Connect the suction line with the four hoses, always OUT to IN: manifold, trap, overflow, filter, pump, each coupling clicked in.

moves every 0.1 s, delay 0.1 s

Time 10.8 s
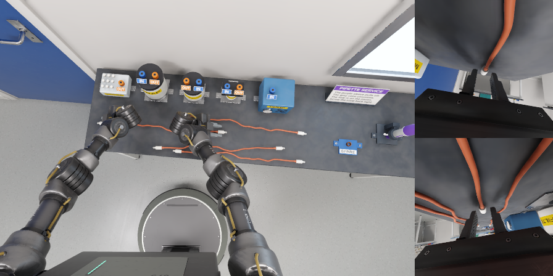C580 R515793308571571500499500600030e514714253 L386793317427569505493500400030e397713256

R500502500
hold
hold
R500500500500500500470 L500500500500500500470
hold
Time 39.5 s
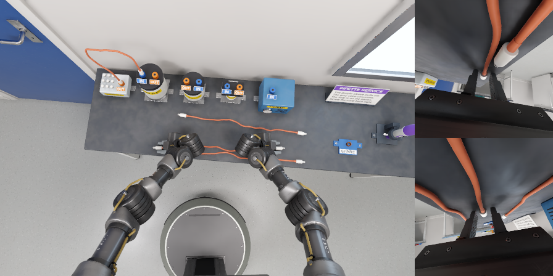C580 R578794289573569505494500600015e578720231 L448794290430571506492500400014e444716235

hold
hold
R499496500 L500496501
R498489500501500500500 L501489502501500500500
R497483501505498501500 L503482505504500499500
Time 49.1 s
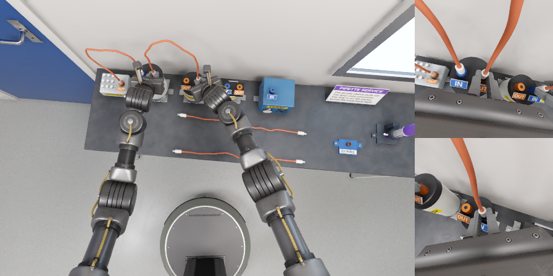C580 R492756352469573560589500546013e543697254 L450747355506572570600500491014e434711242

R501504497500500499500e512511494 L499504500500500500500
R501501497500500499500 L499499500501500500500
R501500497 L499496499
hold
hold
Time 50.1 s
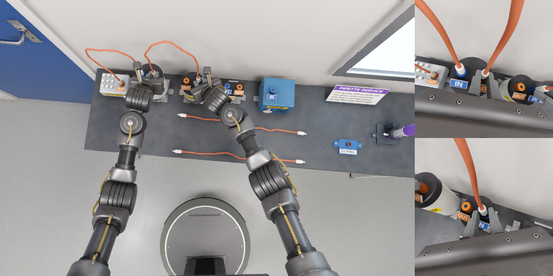C580 R493756351470573561589499546021e547701252 L450747355506571570600500491014e433713240

R499492500503500502500
R499485501506500503500
R500482501507500504500
R500483501505500503500
R500488500503500502500
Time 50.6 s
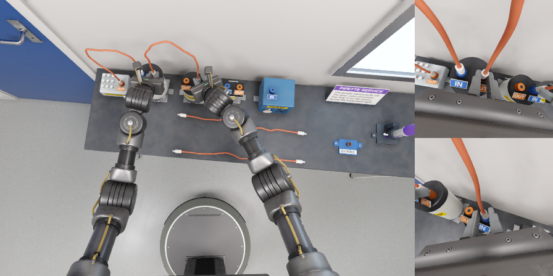C580 R492750352466567566589500546021e550704250 L450747355506571570600500491014e433713240

R499492500
hold
hold
R500499498
hold
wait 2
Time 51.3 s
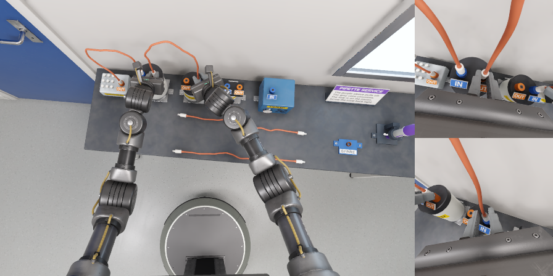C580 R492748353466566567589500546021e550704250 L450747355506571570600500491014e433713240

hold
R500499498
hold
hold
R501499498
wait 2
R500499499500500500479
hold
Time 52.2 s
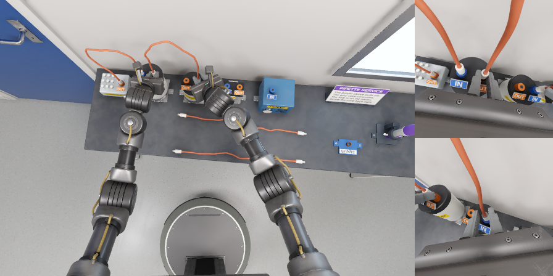C580 R492748352466566567589500546021e551705249 L450747355506571570600500491014e433713240

hold
hold
hold
hold
R500502500
R500505501
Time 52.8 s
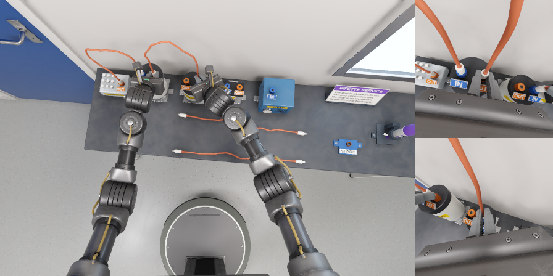C580 R492748352466566567589500546005e551705250 L450747355506571570600500491014e433713240

R500509502499500500500
R500514502498500499500
R501518501497500498500
R502524500496501498500
R503529500495501498500 L500496499500500500500
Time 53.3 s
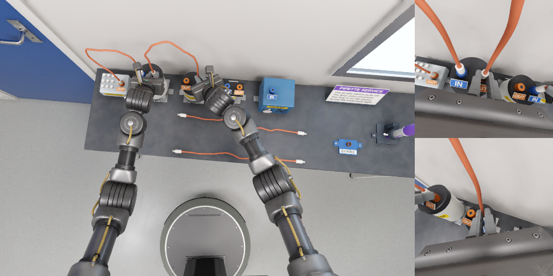C580 R492748353465566567589500546006e550703250 L450747355506570571600500491014e433712241

R503534500494500497500
R504536500
R504537500493501496500 L501496500
hold
R500504504499500500500 L499504504
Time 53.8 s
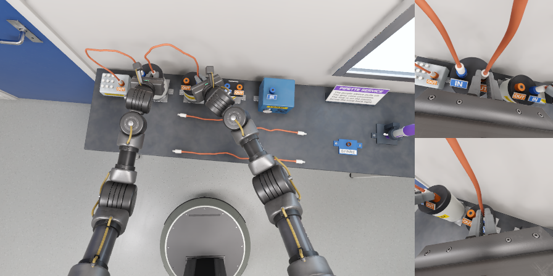C580 R492748353465565567589500546006e549703251 L450747355506570571600500492014e433712241

hold
hold
L499504503
R499504504 L499504503
R499504504500500500515 L499504503500500500517
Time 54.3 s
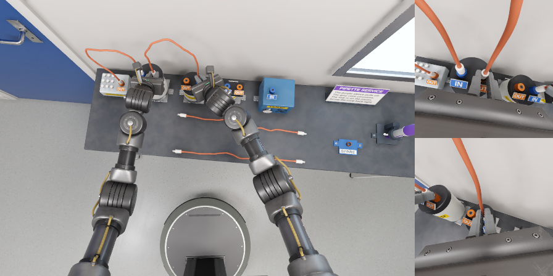C580 R492748353465566567589501546006e550704250 L450747355506571570600500491014e433712241

hold
hold
hold
L500501496
R500497499 L500498487
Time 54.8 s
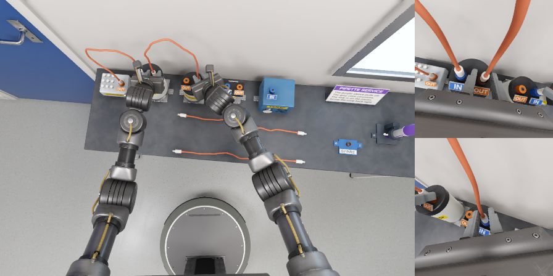C580 R492750354465566567589501546021e549703251 L450748357506571570600500491031e433712241

R499497501501500499500 L501497480
L503498479
R498499501 L505498483
L507499489
R500500500 L507500494
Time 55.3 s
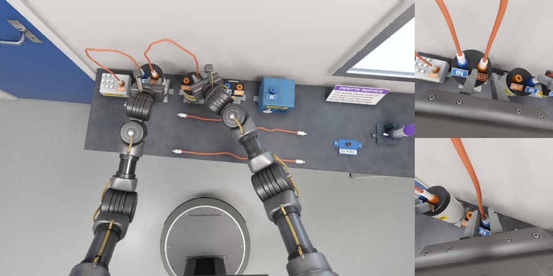C580 R491749354465565567589500546021e549703251 L452746348506571571600500491031e433718234

hold
hold
R499500500 L500500500
hold
hold
